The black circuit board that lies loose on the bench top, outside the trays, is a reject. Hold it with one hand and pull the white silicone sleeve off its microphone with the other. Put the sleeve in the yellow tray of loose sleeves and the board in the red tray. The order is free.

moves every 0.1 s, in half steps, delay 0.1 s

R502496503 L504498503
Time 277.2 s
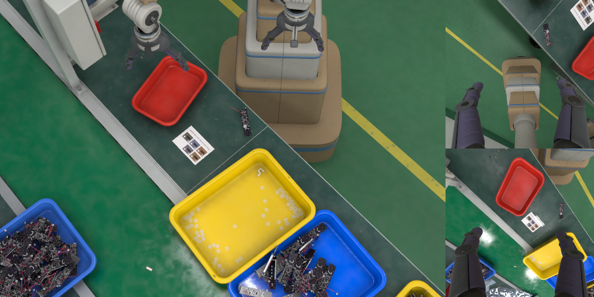C566 R443840462500600500600500493126t500426646i500574647e427758513 L532847479500600500400500506126t500575646i500426647e583764492

hold
hold
hold
R504498503
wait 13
R504496503500496500500t500501500i500499500 L501496502t500499500i500501500
R513496502500480500500t500512500i500488500 L500484491498496505500t500488500i500512500e505488504
R525494500500462500500 L500472479499492510500e516480505
R537494500498442501500t500511499i500489499 L501464472499484519500t500489500i500511500e533484498
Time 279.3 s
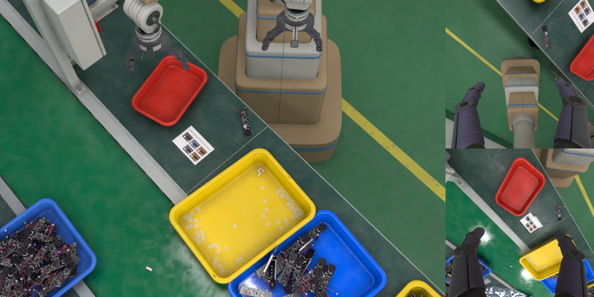C566 R445839462500600500600500503118t500433647i500567647e427758513 L531845477498600500400498505118t500568647i500433647e583763493

R544494501498430501500t500507499i500490499 L500460468499478523500t500493500i500511500
R546492500500422500500t500506500i500489500 L501452465498476529500t500494500i500511500
R546492500500420500500t500505500i500488500 L500450463497474531500t500495500i500511500
R547492499500418500500t500506500i500488499 L501448461497472531500t500494500i500511500
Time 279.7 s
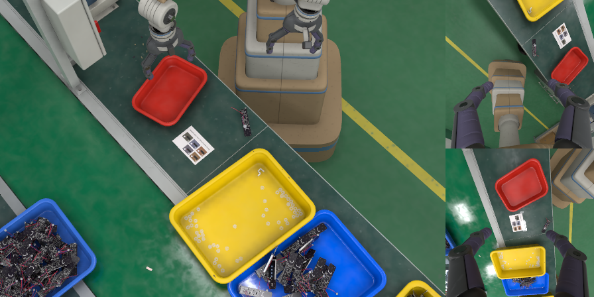C566 R455838461500600500581500558092t500443646i500552647e433755511 L530835469478597496403478487092t500557646i500448647e597760491

R548494501500420500500t500507500i500488494 L502448462499472530500t500493500i500511496
R548492501500418500500t500508500i500488489 L502446462497472531500t500492500i500511492
R547492499500420500500t500508500i500487486 L500448463497474531500t500492500i500513485
R547494499500420500500t500508496i500489489 L500450463497474531500t500492497i500511487
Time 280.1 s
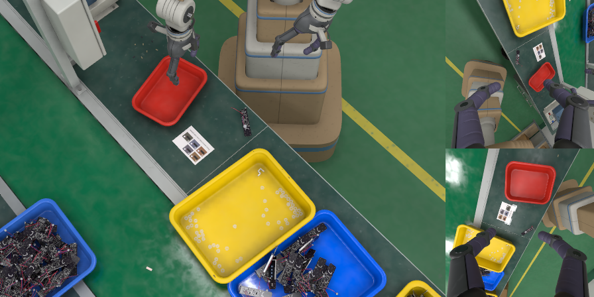C566 R464837460499600500535500594066t500453646i500535637e441752509 L529825460458590488415457469068t500548646i500463639e609761490

R547494499500420500500t500508493i500491494e530506484 L500450463497472531500t500492494i500511492
R546492500500420500500t500508490i500497498 L498450463497472531500t500492491i500510497
R546494500500418500500t500512488i500497500 L496450463497472531500t500490488i500510499
R547492499500418500500t500511491i500498500e538500490 L496454463499474530500t500490489i500511499
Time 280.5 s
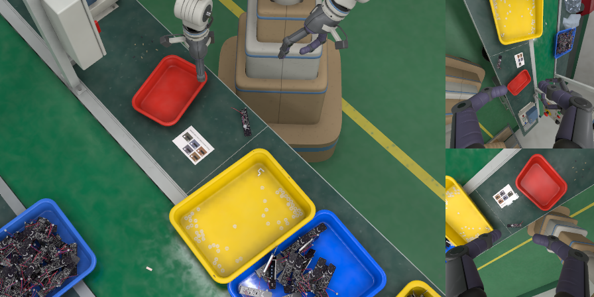C566 R474837460499600500477500597047t500464636i500528631e447752507 L529814451443579477435439455044t500536637i500476631e618764490

R547492499499418498500t500509495e537502489 L497458465498476529500t500491493i500506500
R546494500502420499500t500501502i500496498 L493464467497478524500t500494497i500505500
R546494500500420500500t500501503i500488495 L490468469498482522500t500495499
R544494501500420500500t500498499i500501500 L485474469499488514500t500495500
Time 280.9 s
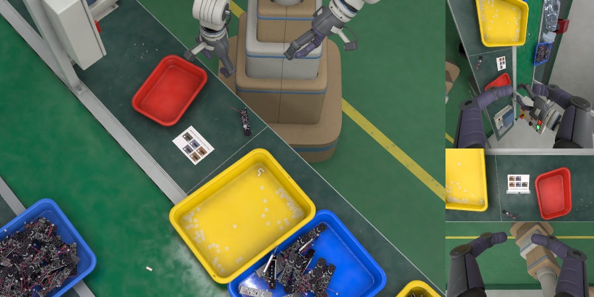C566 R483836459499600500432499573037t500471632i500525630e453751506 L527807444435568467453430447029t500527630i500482631e622767490

R544494501499420498500t500500497i500503502e537504493 L483480469498494508500t500493500
R541494500499426498500t500502497 L479492475
R538494499500430500500i500503501 L479502482t500495500
R535494501500438500500 L486504492t500496500
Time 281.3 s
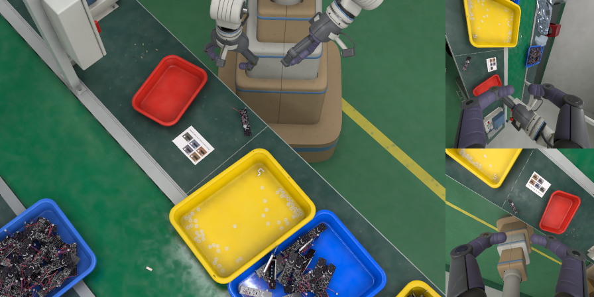C566 R493835458499600500402499519036t500472630i500525631e463750506 L523805437433565464459427446020t500520630i500484631e618768489

R528494501500448500500 Lt500500499i500502499
R522494502499458498500 Lt500497498i500509496
R517496502499468498500 Lt500499499i500503498
R508498502500482500500 Lt500495498i500507497
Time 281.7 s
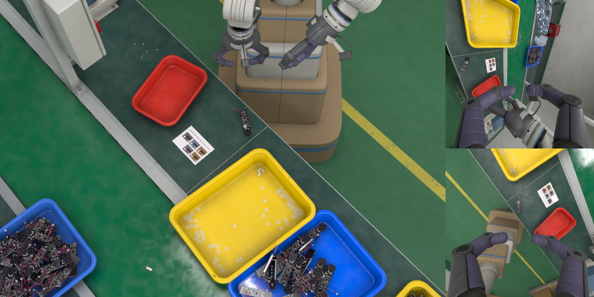C566 R498834458500600500401500490036t500473630i500526631e467749507 L523805437433564464459427446013t500518629i500488629e617768488

R504498503 Lt500500501i500495502
hold
hold
hold
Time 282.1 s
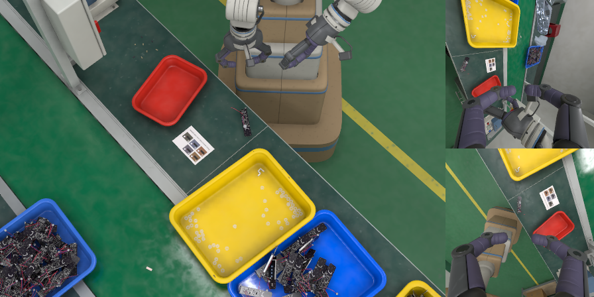C566 R499834458499600500401499484036t500473630i500526631e469749507 L522805437433564464459427446016t500517630i500485630e617768488

L499496503
R498496505
R497496506
hold
hold
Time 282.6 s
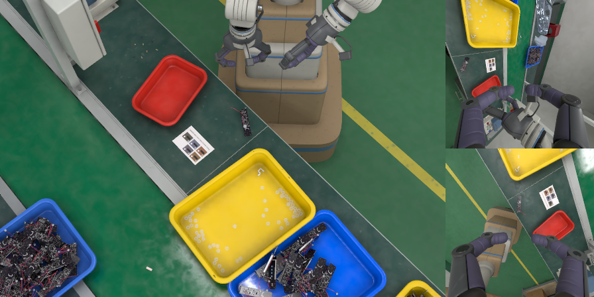C566 R498834458499600500401499484036t500473630i500526631e468749507 L522805437433564464459427446016t500517630i500484630e617768488

hold
L499500503
R499506503e501518493 L499508503e494512497
R499518503e500530491 L499518503e495526496
R499528503e501538493 L499528503e494538494
R499536503e503542496 L499536503e494546494
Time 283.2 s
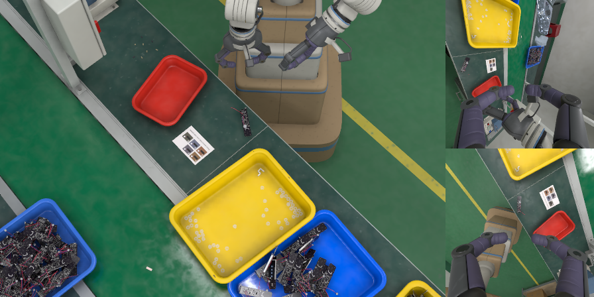C566 R498836458499600500401499485036t500473630i500526631e468751507 L522807437433564464459427446016t500517630i500484630e617770488

R499544503e502548495 L499542503e496554493
R500552504e500554491 L500552504e497560490
R499548503e501550493 L499548503e498554492
R497548504e501548493 L499548503e496554493
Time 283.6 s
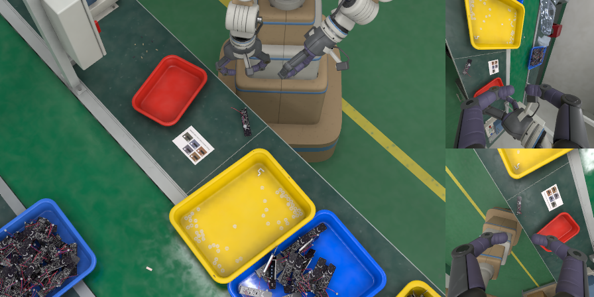C566 R499846458499600500401499484036t500473630i500526631e467761506 L522817437433565464459427446016t500517630i500484630e617781487

R499540503e502546495 L499540503e496548493
R499538503e502544495 L500538504e497546495
R499536503e503544496 L500536504e495544496
R499542503e502548495 L499542503502500499500e496550493
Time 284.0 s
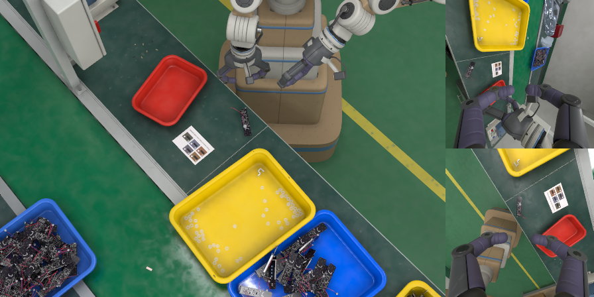C566 R498857458499600500401499484036t500473630i500526631e466772505 L522828437433565464459427446016t500517630i500484630e617794486

R499542503502500499500e501548493 L499542503e494550494
R499540503e501546493 L501540502e497548495
R499540503e501546493 L499540503e499548494
R500540504e502544495 L499540503e499548494
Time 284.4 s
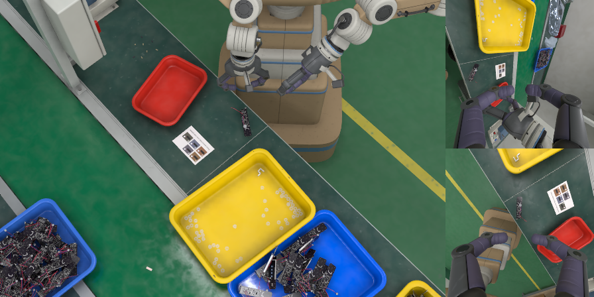C566 R498865458500600501401500485036t500473630i500526631e466779504 L522836436433565464459427445016t500517630i500484630e617801485

R499536503e502542495 L499536503e497546495
R499538503e501544493 L501536502e499546494
R499538503e501544493 L499536503e499546494
R499538503e501544493 L499538503e499546494
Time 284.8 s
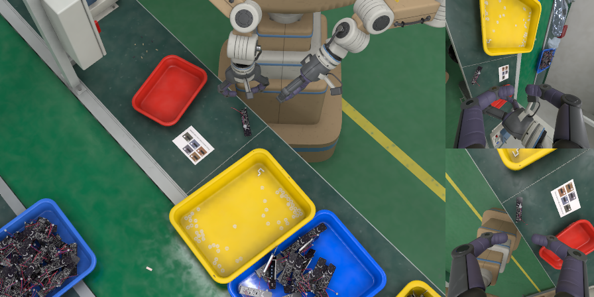C566 R499875458500600501401500484036t500473630i500526631e465789503 L522846436433565464459427445016t500517630i500484630e617813483

R499536503e499544494 L499538503e499544494
R499540503e498546492 L499540503e499550494
R499536503e499544494 L499536503e498546492
R500536504e499544494 L499536503e498546492
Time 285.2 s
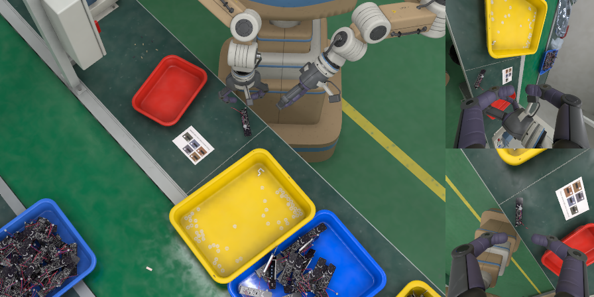C566 R498883458500600501401500485036t500473630i500526631e464798502 L522854436433565464459427445016t500517630i500484630e617822482

R500542504e500548491 L500540504e500552491
R499538503e500546491 L499538503e498550492
R499534503e499544494 L499534503e498546492
R499522503e500536496 L499522503e496538493
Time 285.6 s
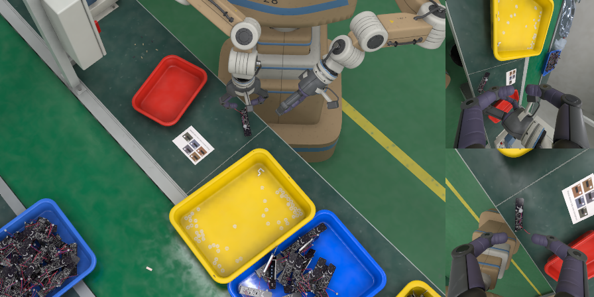C566 R498892458500600501401500485036t500473630i500526631e463807501 L522863436433565464459427445016t500517630i500484630e617832481

R499510503498500501500e501524497 L500510504498500501500e497524495
L500500504e499510498
Le497502499
hold
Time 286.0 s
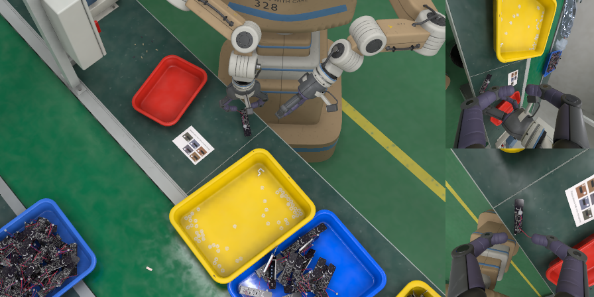C566 R498894458499600500401499485036t500473630i500526631e463809502 L522865437433564464459427446016t500517630i500484630e617835480

hold
hold
R501524502
R502548499
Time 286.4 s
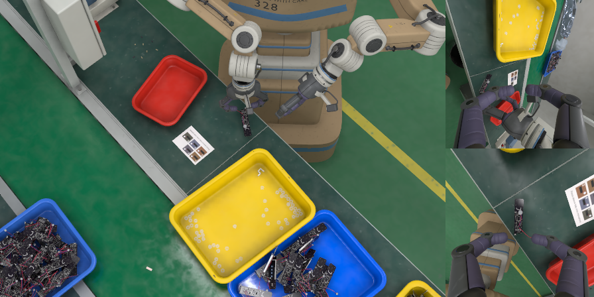C566 R498894458499600500401499485036t500473630i500526631e463809501 L522865437433565464459427446016t500517630i500484630e617835480

R502558499501500497500
R500556500
R501550502
R501542502
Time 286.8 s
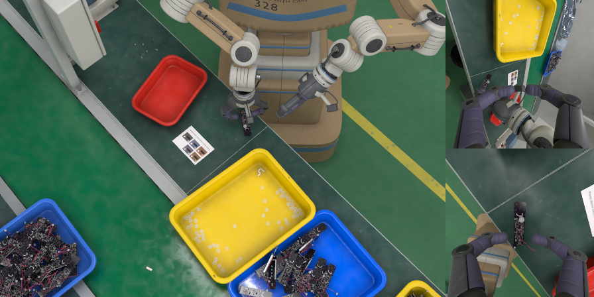C566 R499906458500600500401500485036t500473630i500526631e462815497 L522865437433564464459427446016t500517630i500484630e617835480

R499530503
R499522503
R499510503
hold
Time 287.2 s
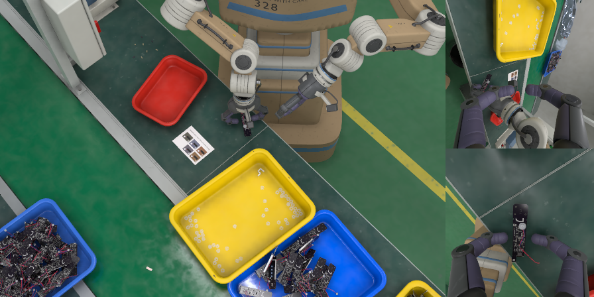C566 R499913458500600500401500485036t500473630i500526630e462820494 L522865437433564464459427446016t500517630i500484630e617835480

hold
Rt500505500i500495500
hold
hold
Rt500503500i500495500
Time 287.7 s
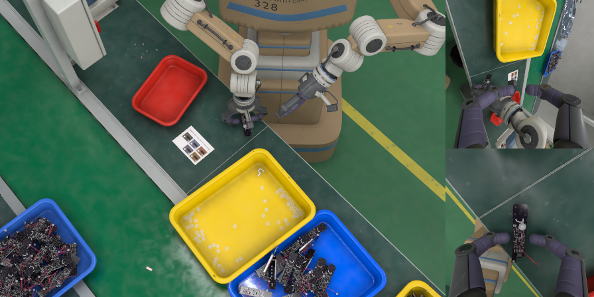C566 R499913458500600500401500485027t500478630i500522630e462820494 L522865437433564464459427446016t500517630i500484630e617835480

Ri500496500
Rt500497500i500496500
Ri500496500
Ri500496500
